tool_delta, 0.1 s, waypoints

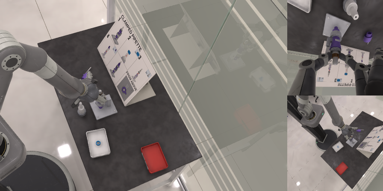R -66 1375 733, 40 84 37, -67 0 74, 18, tips 0 -21 175, 30 120 162, 0 21 178, -30 116 165. Camera 1555, 10 88 47, 99 -11 0

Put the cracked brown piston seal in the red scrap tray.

R492500488500500500486t500513495i500490507m500480492r500494504
